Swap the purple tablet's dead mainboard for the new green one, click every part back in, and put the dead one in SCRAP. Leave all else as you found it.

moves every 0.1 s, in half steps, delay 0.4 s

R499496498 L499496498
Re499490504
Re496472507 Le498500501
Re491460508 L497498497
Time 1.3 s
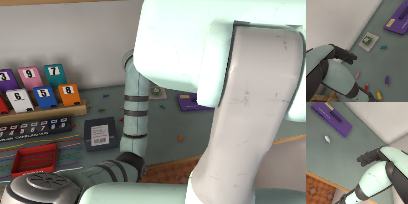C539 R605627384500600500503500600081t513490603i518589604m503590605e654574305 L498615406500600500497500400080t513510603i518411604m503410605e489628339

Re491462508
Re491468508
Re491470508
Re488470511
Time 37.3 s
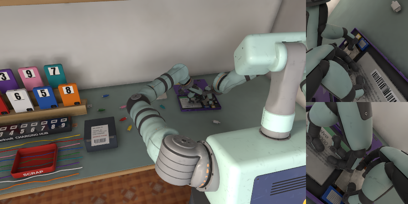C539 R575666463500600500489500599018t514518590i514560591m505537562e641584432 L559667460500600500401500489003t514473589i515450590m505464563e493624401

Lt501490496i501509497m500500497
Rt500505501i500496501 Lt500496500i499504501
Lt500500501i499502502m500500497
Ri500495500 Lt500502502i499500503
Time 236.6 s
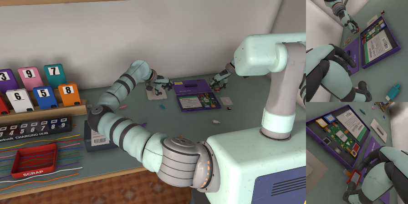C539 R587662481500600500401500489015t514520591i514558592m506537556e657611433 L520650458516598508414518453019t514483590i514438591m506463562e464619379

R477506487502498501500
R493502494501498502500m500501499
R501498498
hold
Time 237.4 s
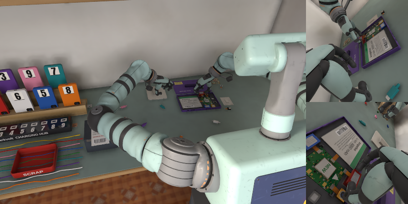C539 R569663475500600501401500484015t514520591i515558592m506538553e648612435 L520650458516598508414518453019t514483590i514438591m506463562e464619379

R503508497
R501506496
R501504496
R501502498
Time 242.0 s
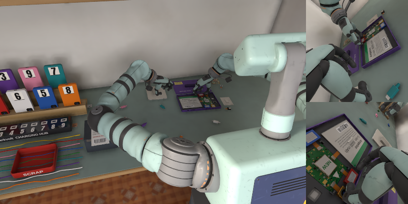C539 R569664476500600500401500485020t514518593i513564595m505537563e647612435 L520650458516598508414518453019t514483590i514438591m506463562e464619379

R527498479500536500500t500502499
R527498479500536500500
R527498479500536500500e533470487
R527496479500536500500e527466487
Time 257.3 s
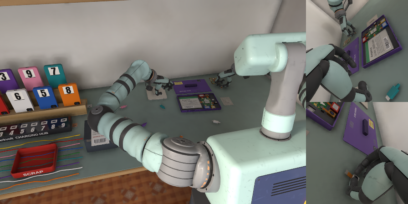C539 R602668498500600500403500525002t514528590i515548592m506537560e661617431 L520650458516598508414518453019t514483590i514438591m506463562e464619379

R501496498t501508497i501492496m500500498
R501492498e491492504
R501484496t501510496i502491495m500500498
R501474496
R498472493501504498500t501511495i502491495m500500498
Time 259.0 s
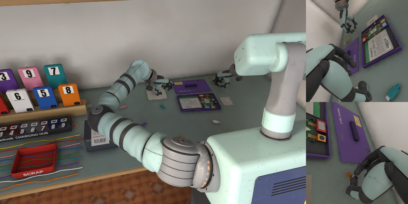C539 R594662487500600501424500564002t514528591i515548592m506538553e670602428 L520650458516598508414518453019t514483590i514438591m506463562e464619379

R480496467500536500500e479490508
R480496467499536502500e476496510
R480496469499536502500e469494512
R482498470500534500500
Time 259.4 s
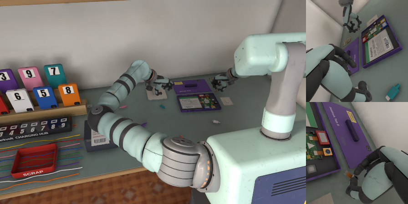C539 R590662480501600500443500582002t514528591i515548592m506538553e667598428 L520650458516598508414518453019t514483590i514438591m506463562e464619379

R483498472500532500500
R486498477500526500500
R490504483500518500500
R495506488500510500500
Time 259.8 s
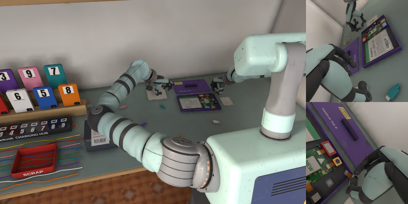C539 R585662473500600500470500595002t514528591i515548592m506538553e662596430 L520650458516598508414518453019t514483590i514438591m506463562e464619379

hold
hold
hold
hold
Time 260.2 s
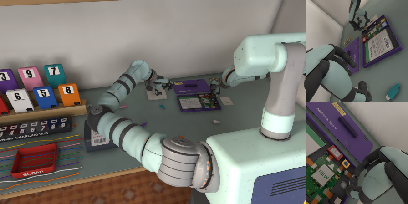C539 R583663469500600500484500599002t514528591i515548592m506538553e657595432 L520650458516598508414518453019t514483590i514438591m506463562e464619379

R501498496498502499500
R501500496498506499500
R500502494498510501500t502511494i502491495m500500499
R500502492496512501500
R500502492496510501500
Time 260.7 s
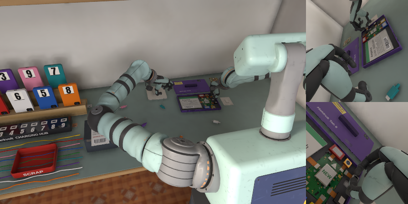C539 R583663469500600500485500599002t514528591i515548592m506538553e657595432 L520650458516598508414518453019t514483590i514438591m506463562e464619379

R500502494498508501500
R502504494498504499500
R501506496
R501506498
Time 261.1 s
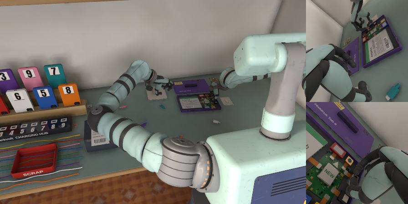C539 R583664468500600497492503600002t515529591i517548592m506538552e655595432 L520650458516598508414518453019t514483590i514438591m506463562e464619379

R501506498
hold
hold
hold
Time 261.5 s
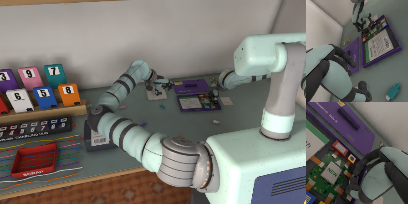C539 R583666467500600496494504600002t515529591i517548592m506538552e654596433 L520650458516598508414518453019t514483590i514438591m506463562e464619379

R502498499t501506497i500495497
Rt500501500i500499500
R501496498t500499500i500501500
R501494498t500498500i500502500
Rt500497500i500503500
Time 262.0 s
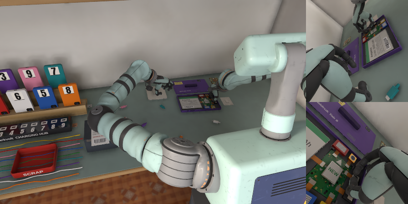C539 R583666467500600496494504600002t515529591i517548592m506538552e655596433 L520650458516598508414518453019t514483590i514438591m506463562e464619379

R503492497t500493500i499508500m500499504
R502488494t499489501i498512500m500499505
R503486490498498499500t498488500i497512499m500500505
R506490481492494500500t499492500m499500505
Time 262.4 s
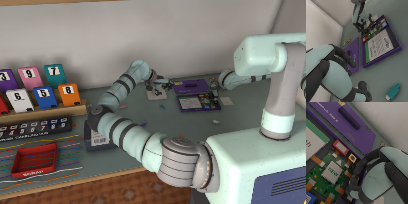C539 R583666467500600496494504600004t515527591i517549592m506538552e655596433 L520650458516598508414518453019t514483590i514438591m506463562e464619379

R508494473490492499500t499497499m499500505
R507496475490492499500
R506496481492494498500
R503496488496496499500m500500501
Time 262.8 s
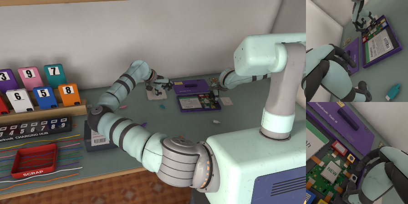C539 R583664466500600495493505600021t514516591i515562592m506537557e656595432 L520650458516598508414518453019t514483590i514438591m506463562e464619379

hold
hold
hold
hold
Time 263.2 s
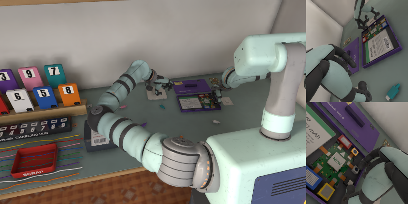C539 R585664461502599488488512599023t513515591i514564591m505537562e658594431 L520650458516598508414518453019t514483590i514438591m506463562e464619379

R502498499
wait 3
R501502498
R501506498
R501506496
R501506496
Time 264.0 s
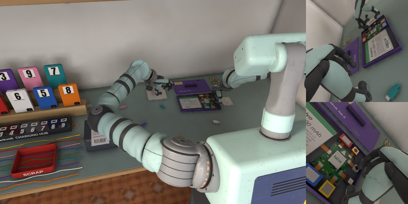C539 R585664461502599488488512598023t513515591i514564591m505537562e658594431 L520650458516598508414518453019t514483590i514438591m506463562e464619379

R501510498
R501514498
R501518496498500499500i499501502
R501524496i499502503
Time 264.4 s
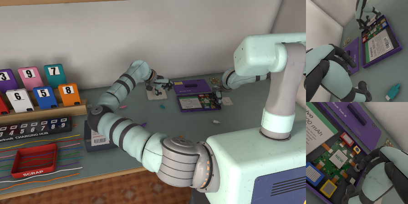C539 R585665461501599488488512599023t513515591i514564591m505537562e658595431 L520650458516598509414518453019t514483590i514438591m506463562e464619379

hold
R502520494i499503505
Ri498504506
hold
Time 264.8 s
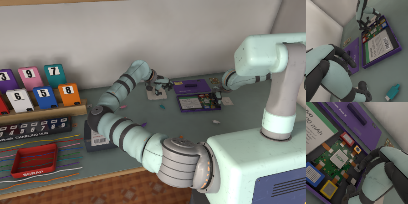C539 R585666462501599490488510599022t513515591i514562588m505537562e658596432 L520650458516598509414518453019t514483590i514438591m506463562e464619379

Rt501502500i499501505
R502512494t500501500i499501503
R502504494t501504499i500498502m500500499
R502498494t501508498i501494501m500500497
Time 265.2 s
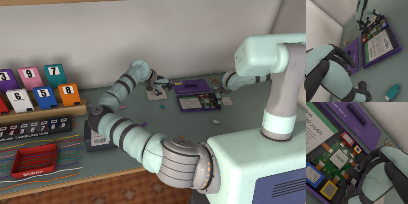C539 R585666462501600491488509599022t513515591i514562588m505537562e658596432 L520650458516598509414518453019t514483590i514438591m506463562e464620379

R502492494t501509498i501492500
R502482492t501508498i501492499m500500497
R509474496500500500500t499496501i499503502m500500503
R534478506504502501500t499494502
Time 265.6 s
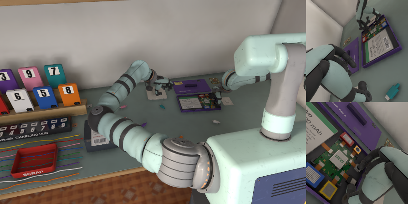C539 R585666462501599489488511599017t514519590i514561589m505537561e658596432 L520650458516598508414518453019t514483590i514438591m506463562e464620379

R559488511510502501500m500500503
R577496516514502502500
R580500517514502502500e559498469
R559506511510502501500e542500477
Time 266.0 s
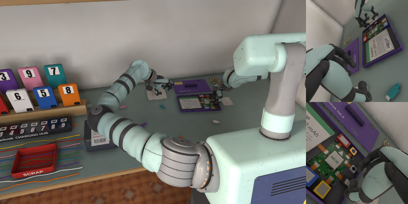C539 R590662462501600491488509599015t514520590i514559591m505536562e661594430 L520650458516598509414518453019t514483590i514438591m506463562e464619379

R532512505e519512491
R512510501502500499500
hold
R501498498
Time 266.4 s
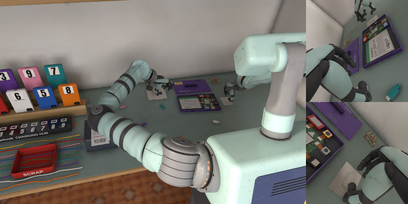C539 R603663466499600499489501599017t513519590i514560591m505537562e674593424 L520650458516598509414518453019t514483590i514438591m506463562e464619379

hold
R499498498t500499500i500501500
R490502497
R480508496
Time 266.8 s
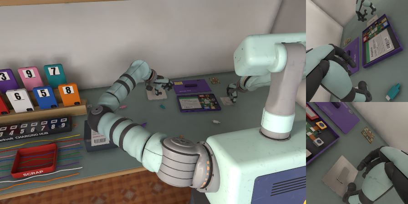C539 R605665466500600500489500599017t513518590i514560591m505537562e675595423 L520650458516598508414518453019t514483590i514438591m506463562e464619379

R480512496
R487514496
R495512496
R499506498
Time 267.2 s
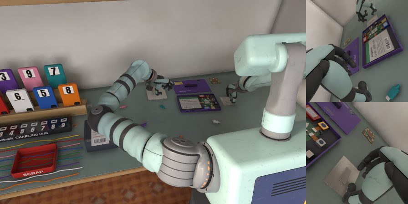C539 R602666466500600500489500599018t513518590i514561591m505537562e673596425 L520650458516598508414518453019t514483590i514438591m506463562e464619379

R501500498500498500500
hold
hold
hold
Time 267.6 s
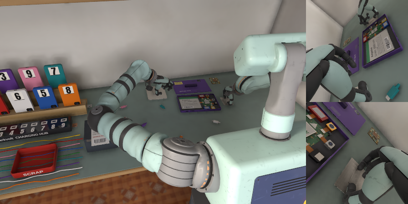C539 R601669466500600500490500599019t513518590i514561591m505537562e672597426 L520650458516598509414518453019t514483590i514438591m506463562e464619379

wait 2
Rt501501500i500499501
Rt501505500i500495501
hold
Ri501495500
R501500498t500498500i501495500
Rt500501499i501497499
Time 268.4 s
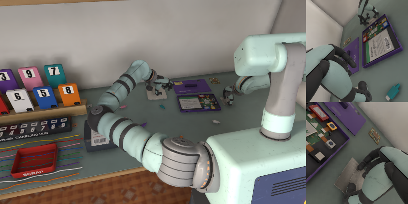C539 R601668466500600500489500599017t514519591i514560592m505537562e672597426 L520650458516598508414518453019t514483590i514438591m506463562e464619379

Rt500506498i501494497m500500498
Rt500511497i501492496m500500497
hold
Rt501510496i502490496m500500497
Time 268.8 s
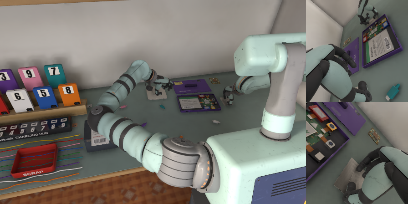C539 R601668466500600500489500599016t514518591i515557592m505537562e672597426 L520650458516598508414518453019t514483590i514438591m506463562e464619379

hold
Rm500500497
hold
hold
R501496498m500500498
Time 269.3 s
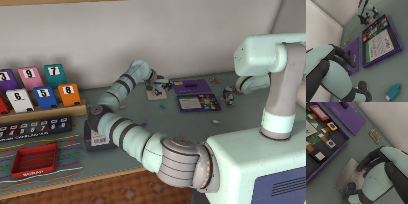C539 R601668466500600500489500599015t514520591i515557592m505537557e672597426 L520650458516598508414518453019t514483590i514438591m506463562e464619379

R501492498
R501482498
R499470498m500501498
R491460495
R476452495
R446464491
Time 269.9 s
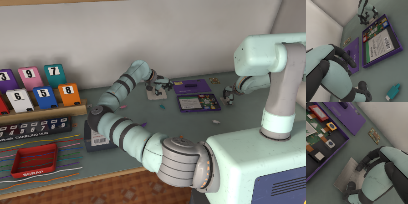C539 R601668466500600500489500599015t514520591i515557592m505537555e672597426 L520650458516598508414518453019t514483590i514438591m506463562e464619379

R414484488
R402494486e407498536
R404498487500498500500e411500528
R432508489e430510519
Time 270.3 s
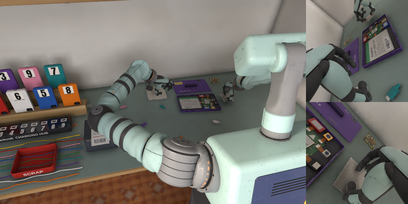C539 R597659465500600500489500599015t514520591i515558592m505538553e668593427 L520650458516598509414518453019t514483590i514438591m506463562e464619379

R467520493
R491518495
hold
hold
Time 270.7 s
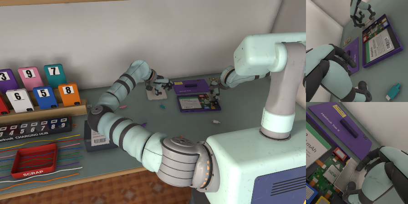C539 R576659463501600500488501599015t514520591i515558592m505538553e650593433 L520650458516598508414518453019t514483590i514438591m506463562e464619379

hold
R501500496502502501500
R501504496502504501500
R502504494502504501500
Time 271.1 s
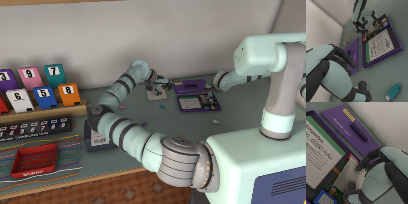C539 R574663462500600500488500599015t514520591i515558592m505538553e648594434 L520650458516598508414518453019t514483590i514438591m506463562e464619379

R502504494502504501500
R501506496
R501506498
R501506498
